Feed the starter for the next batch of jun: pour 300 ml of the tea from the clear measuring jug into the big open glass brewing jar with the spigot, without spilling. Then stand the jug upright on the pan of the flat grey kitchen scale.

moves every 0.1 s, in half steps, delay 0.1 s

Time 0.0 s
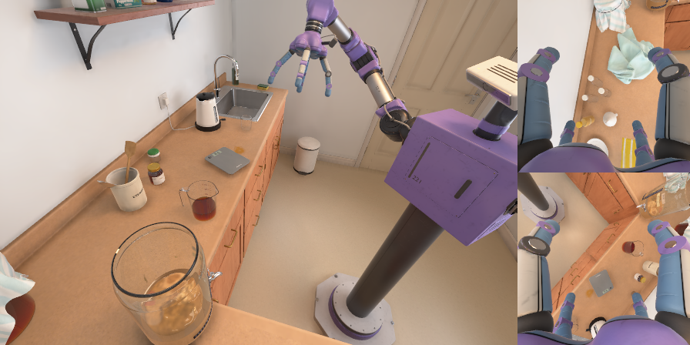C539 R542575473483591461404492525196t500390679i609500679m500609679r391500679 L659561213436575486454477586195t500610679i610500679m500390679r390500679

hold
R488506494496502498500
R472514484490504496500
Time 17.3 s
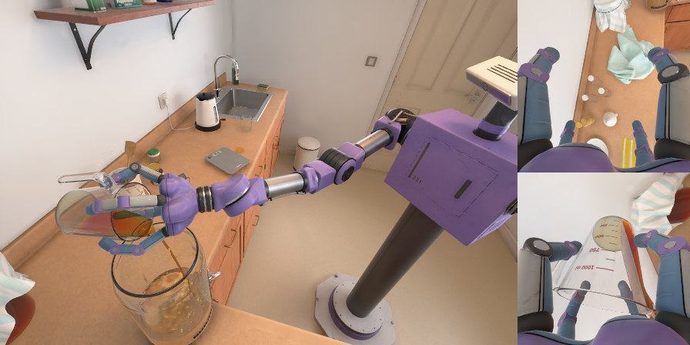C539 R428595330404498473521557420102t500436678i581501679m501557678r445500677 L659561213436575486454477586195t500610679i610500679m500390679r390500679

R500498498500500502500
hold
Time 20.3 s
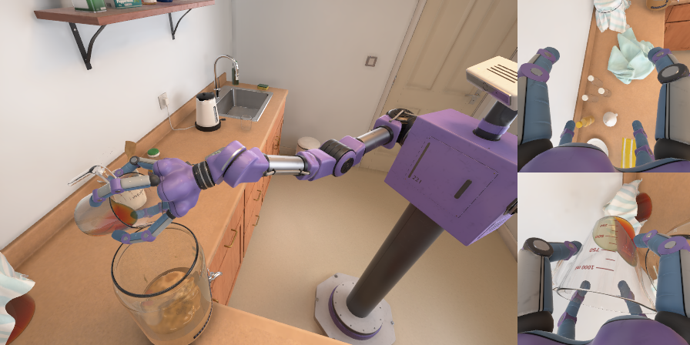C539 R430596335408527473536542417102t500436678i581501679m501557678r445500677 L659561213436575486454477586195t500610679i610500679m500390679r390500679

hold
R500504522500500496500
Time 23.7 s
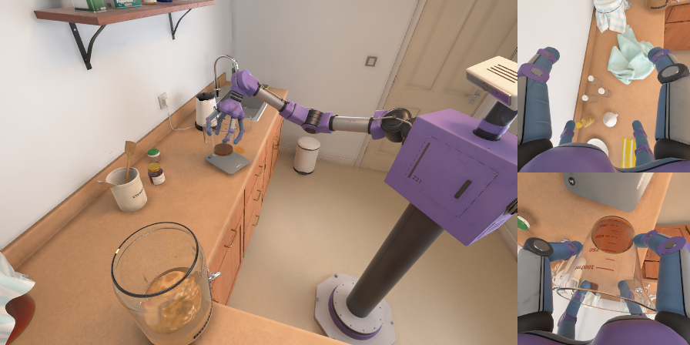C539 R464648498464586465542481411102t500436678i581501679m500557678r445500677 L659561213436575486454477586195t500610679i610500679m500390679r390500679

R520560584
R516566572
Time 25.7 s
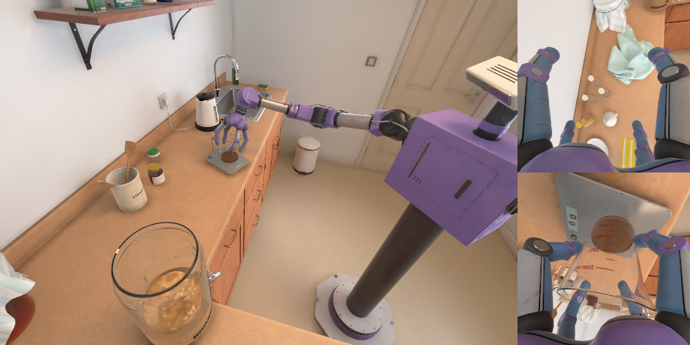C539 R467676520466587465541480411102t500436678i581501679m500557678r445500677 L659561213436575486454477586195t500610679i610500679m500390679r390500679

R498508498
R500508498
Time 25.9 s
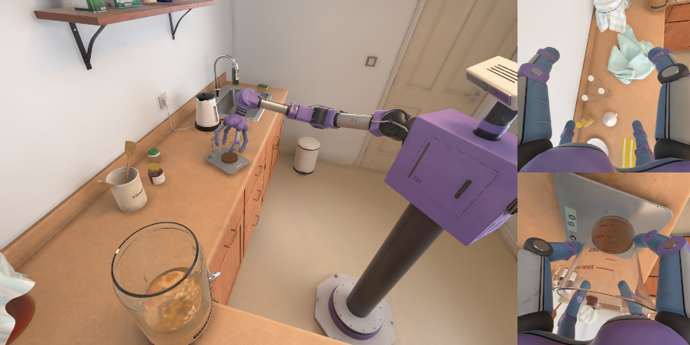C539 R467677519466587465541480411102t500436678i581501679m500557678r445500677 L659561213436575486454477586195t500610679i610500679m500390679r390500679

R500506500
R500508500
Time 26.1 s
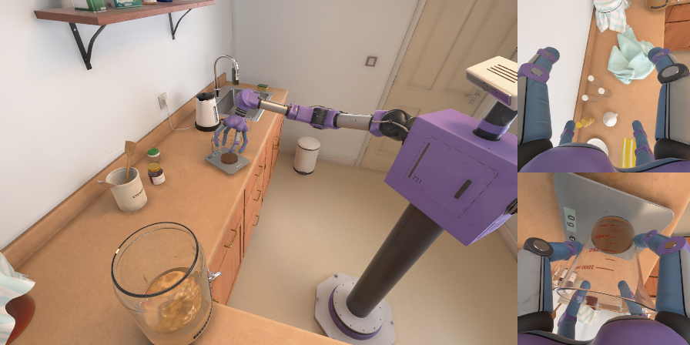C539 R467678519466587465541480411102t500436678i581501679m500557678r445500677 L659561213436575486454477586195t500610679i610500679m500390679r390500679

R500508500
R500508500
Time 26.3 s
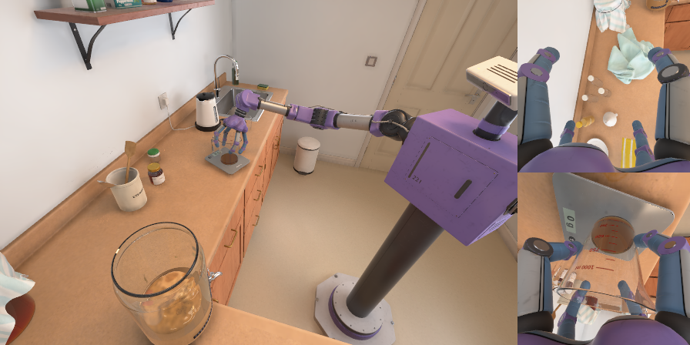C539 R467678519466587465541480411102t500436678i581501679m500557678r445500677 L659561213436575486454477586195t500610679i610500679m500390679r390500679

R500510500
R500498500
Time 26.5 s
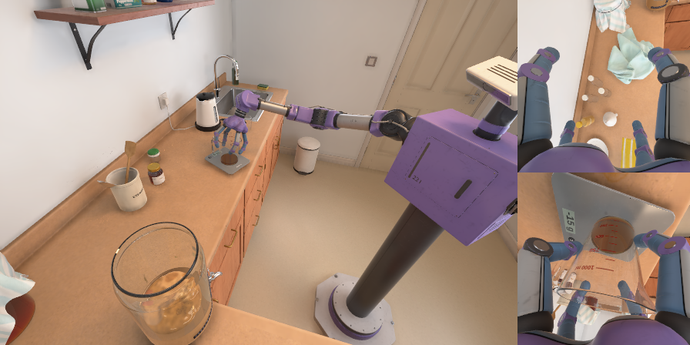C539 R467679519466587465541480411102t500436678i581501679m500557678r445500677 L659561213436575486454477586195t500610679i610500679m500390679r390500679

hold
hold
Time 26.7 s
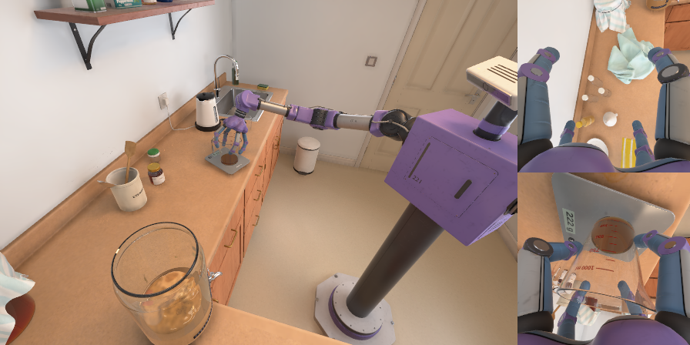C539 R467679519466587465541481411102t500436678i581501679m500557678r445500677 L659561213436575486454477586195t500610679i610500679m500390679r390500679

hold
hold
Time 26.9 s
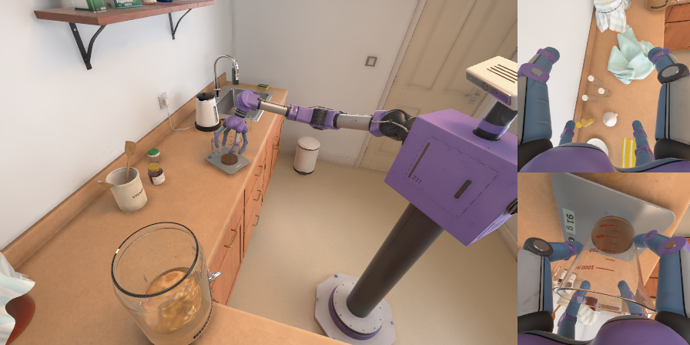C539 R467679519466587465541480411102t500436678i581501679m500557678r445500677 L659561213436575486454477586195t500610679i610500679m500390679r390500679

hold
R500500500t500528493i457499493m500462487r536500487
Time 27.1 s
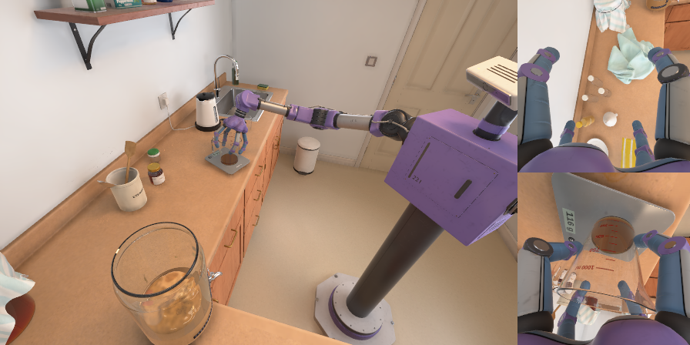C539 R467679519466587465541480411102t500436678i581501679m500557678r445500677 L659561213436575486454477586195t500610679i610500679m500390679r390500679

Rt500510499i485500500m500486498r513500498
Rt500499500i501500500m500501500r499500500
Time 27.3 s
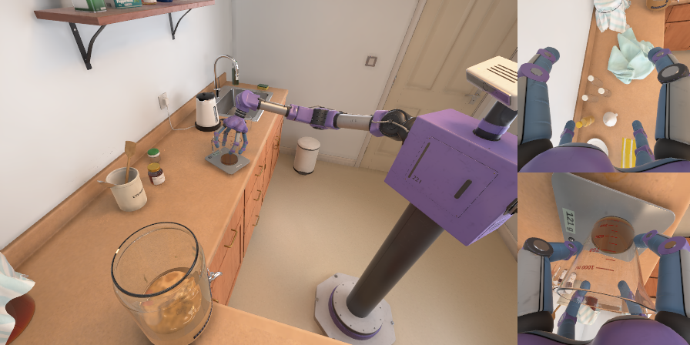C539 R467679519466587465541480411102t500436678i581501679m500557678r445500677 L659561213436575486454477586195t500610679i610500679m500390679r390500679

Rt500497500i503500500m500503500r497500500
Rt500495500i504500500m500504500r496500500
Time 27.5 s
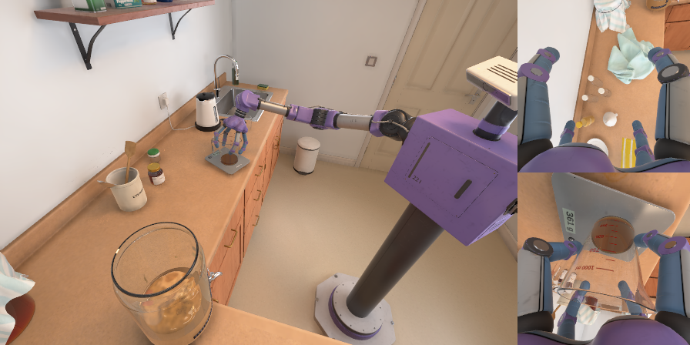C539 R467679519466587465541480411105t500434678i582501679m500559679r443500678 L659561213436575486454477586195t500610679i610500679m500390679r390500679

Rt500483500i516499500m500524500r474500500
Rt500472500i528499499m500538499r457500498
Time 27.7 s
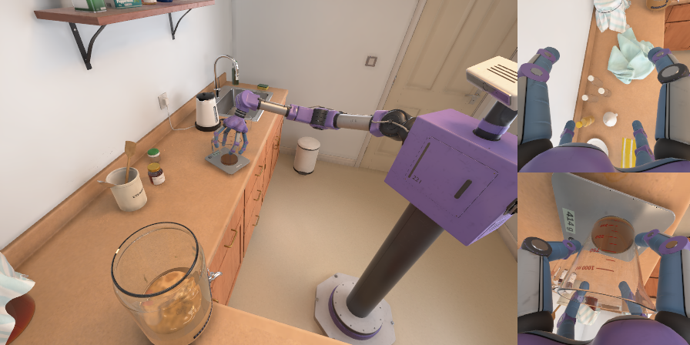C539 R467679519466587465541480411110t500432678i584501679m500561679r441500678 L659561213436575486454477586195t500610679i610500679m500390679r390500679

Rt500469500i522499499m500540499r456500499
Rt500481500i511499499m500525499r474500499
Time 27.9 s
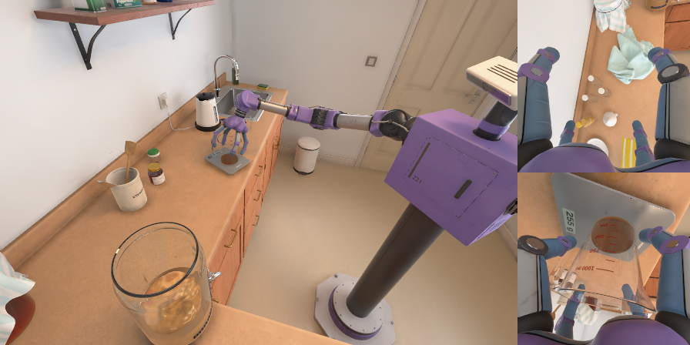C539 R467679519466587465541480411144t500417679i599501679m500580680r420500679 L659561213436575486454477586195t500610679i610500679m500390679r390500679

Rt500489500r491500500
Rt500494500r500500501
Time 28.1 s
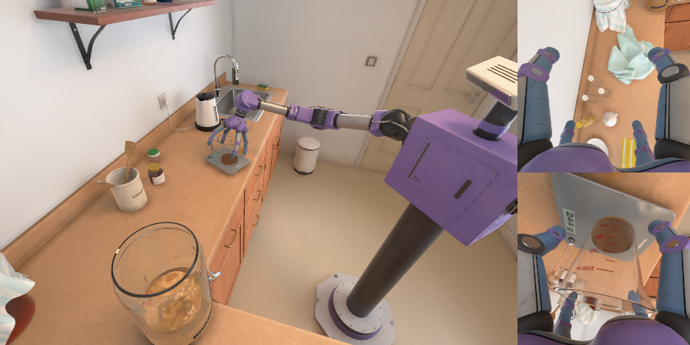C539 R467679519466587465541480411184t500399679i610500678m500602679r395500678 L659561213436575486454477586195t500610679i610500679m500390679r390500679

Rt500496500i499500501
Rt500501500i496500500
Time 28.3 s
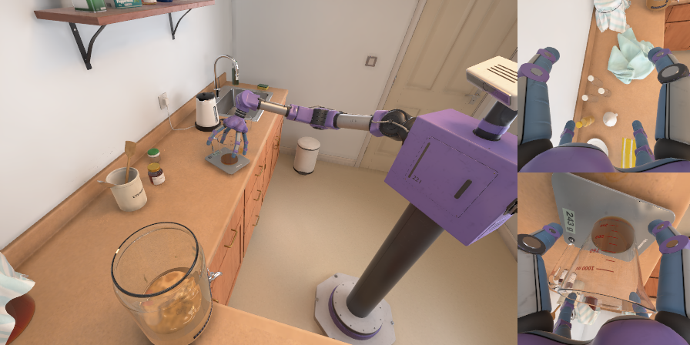C539 R467679519466587465541480411191t500395679i610500678m500605678r395500678 L659561213436575486454477586195t500610679i610500679m500390679r390500679

Rt500502500i495500500
Ri496500500
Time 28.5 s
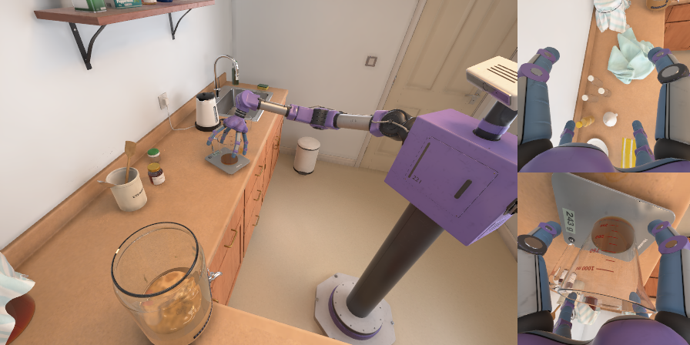C539 R467679519466587465541480411192t500394679i609500679m500605678r395500679 L659561213436575486454477586195t500610679i610500679m500390679r390500679

R502490502
R504480504
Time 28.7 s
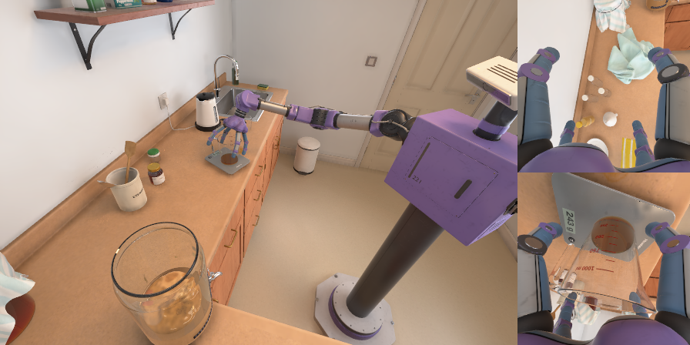C539 R467679519466587465541480411190t500396679i605500679m500605678r395500679 L659561213436575486454477586195t500610679i610500679m500390679r390500679

R508468508
R510460512
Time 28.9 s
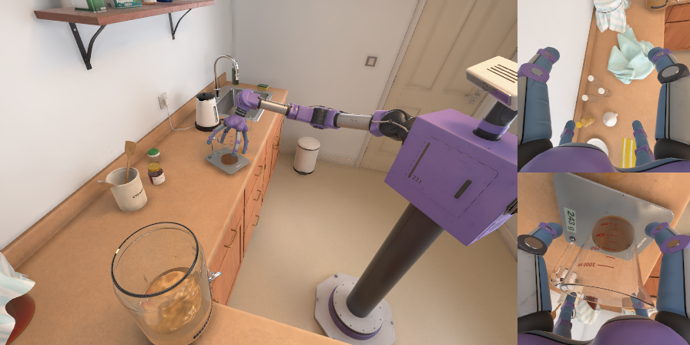C539 R467677520466587465541480411190t500396679i605500679m500605678r395500679 L659561213436575486454477586195t500610679i610500679m500390679r390500679

R514450516
R516444520500500498500
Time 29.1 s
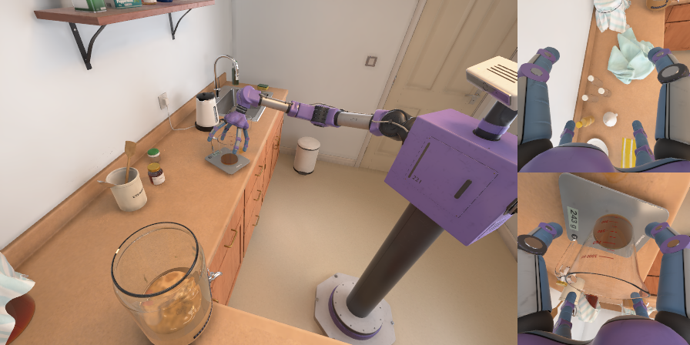C539 R468673521466587465541481411190t500396679i605500679m500605679r395500679 L659561213436575486454477586195t500610679i610500679m500390679r390500679

R518438524500500496500
R520434526500498496500
